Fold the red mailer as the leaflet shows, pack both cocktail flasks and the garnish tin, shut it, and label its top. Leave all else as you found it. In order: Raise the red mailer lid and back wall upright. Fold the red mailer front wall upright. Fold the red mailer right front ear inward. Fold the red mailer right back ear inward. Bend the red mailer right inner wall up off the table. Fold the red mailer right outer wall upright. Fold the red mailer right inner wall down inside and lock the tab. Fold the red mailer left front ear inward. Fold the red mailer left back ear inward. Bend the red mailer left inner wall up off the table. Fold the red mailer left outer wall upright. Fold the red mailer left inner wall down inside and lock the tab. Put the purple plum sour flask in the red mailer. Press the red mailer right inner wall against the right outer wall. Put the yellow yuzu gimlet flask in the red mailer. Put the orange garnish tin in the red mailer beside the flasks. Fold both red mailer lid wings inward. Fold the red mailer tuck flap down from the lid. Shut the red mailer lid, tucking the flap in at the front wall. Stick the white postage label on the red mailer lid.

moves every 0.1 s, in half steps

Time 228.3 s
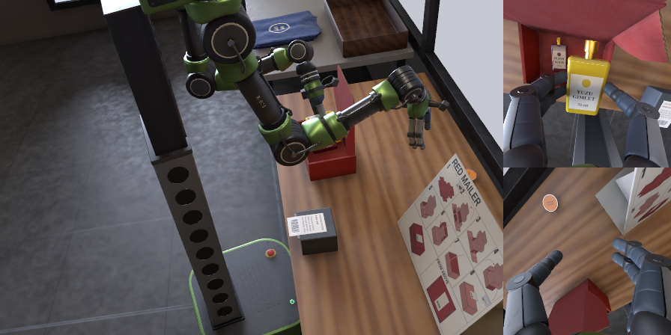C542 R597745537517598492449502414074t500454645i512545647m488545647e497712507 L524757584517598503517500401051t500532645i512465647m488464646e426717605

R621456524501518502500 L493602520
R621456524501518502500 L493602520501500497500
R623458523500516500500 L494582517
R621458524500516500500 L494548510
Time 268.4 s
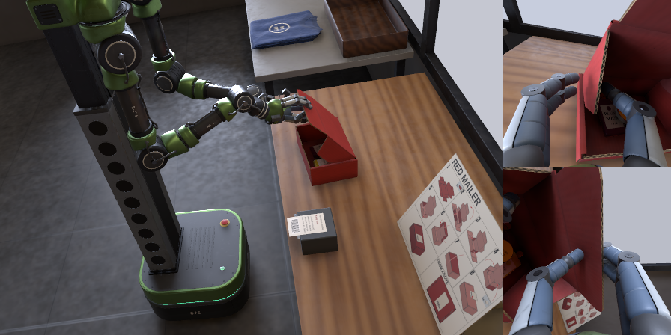C542 R513750593598509517509400501003t500486643i512506646m488506646e382745551 L518778622596527502504493400040t500531645i512475646m488473647e383745663

Lt500519500i500476501m500478500
Rm500494498 Lt500510500
Li500493500
hold
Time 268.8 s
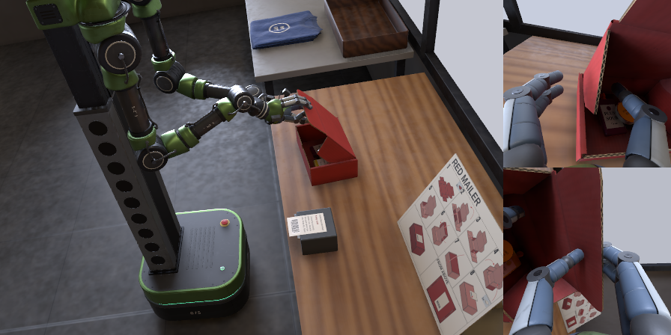C542 R513750593598509517509400501003t500487643i512506646m488506646e382745551 L518778622596527503504493400072t500545646i512456647m488456646e383745663

Rt500505499
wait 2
L492498498499500503500
L472490491496498514500
L452484486495494524500
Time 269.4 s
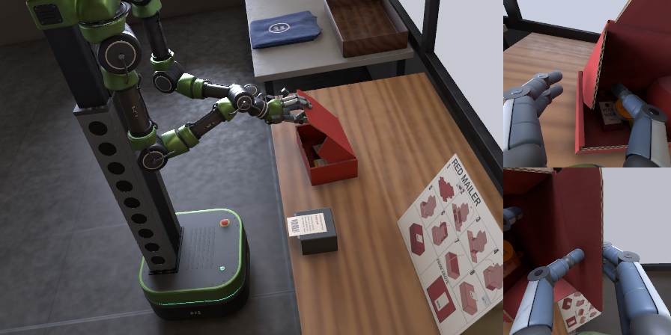C542 R513750593598509517509400501003t500487644i512507646m488506646e382745551 L515777621595532503505493400072t500545646i512456647m488456646e382745664

Ri500493497m500493497 L443478485494492529500
L440478484492492530500
L439478487493490532500
L442482499494490529500
